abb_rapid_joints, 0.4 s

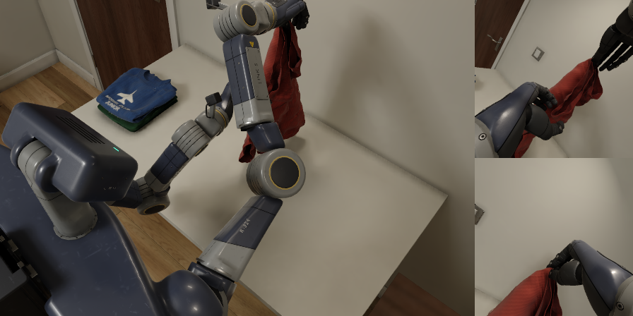R joints -16 111 -59 39 27 -74 42, 680 100 1323, 56 4 -83, 82 7 56, 0, tips 15 40 126, 22 52 126, 5 52 126, -13 47 122, -27 49 109. L joints -5 43 -26 114 -29 -81 104, 580 80 1172, 86 -47 -21, -50 -86 -13, 37, tips 15 -21 124, 21 -73 125, 4 -74 125, -13 -74 122, -27 -76 109. Torso joints 534. Base. Camera -44 -444 1897, 46 45 -77, 70 -71 0
T_ROB_R: MoveAbsJ [-16.3,111.2,-58.7,39.1,27.2,-74.5,42.3], vmax, fine, tool0;
T_ROB_R: g_MoveTo 0.0;
T_ROB_R: Set_thumb [15.1,39.8,125.7];
T_ROB_R: Set_index [22.1,52.0,126.2];
T_ROB_R: Set_middle [4.7,51.7,125.7];
T_ROB_R: Set_ring [-12.7,46.8,121.5];
T_ROB_R: Set_little [-27.1,48.9,109.4];
T_ROB_L: MoveAbsJ [-4.6,42.6,-25.6,114.2,-29.2,-81.0,104.0], vmax, fine, tool0;
T_ROB_L: g_MoveTo 37.2;
T_ROB_L: Set_thumb [15.1,-21.4,124.2];
T_ROB_L: Set_index [20.8,-73.3,125.2];
T_ROB_L: Set_middle [3.9,-73.9,125.4];
T_ROB_L: Set_ring [-12.6,-73.8,121.7];
T_ROB_L: Set_little [-27.5,-75.6,109.2];
Set_torso [534.3];
Set_base [0.0,0.0,0.0];

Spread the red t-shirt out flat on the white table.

T_ROB_R: Set_thumb [19.6,79.6,105.1];
T_ROB_R: Set_index [18.3,28.8,115.1];
T_ROB_R: Set_middle [5.0,41.0,119.7];
T_ROB_R: Set_little [-27.5,49.7,109.3];
T_ROB_L: MoveAbsJ [-5.4,43.3,-25.6,110.6,-29.9,-78.7,105.8], vmax, fine, tool0;
T_ROB_L: g_MoveTo 37.3;
T_ROB_L: Set_thumb [15.1,-20.5,124.1];
T_ROB_L: Set_index [21.8,-73.3,125.2];
T_ROB_L: Set_middle [3.9,-73.6,125.4];
T_ROB_L: Set_ring [-12.7,-73.6,121.7];
T_ROB_L: Set_little [-27.4,-76.2,109.3];
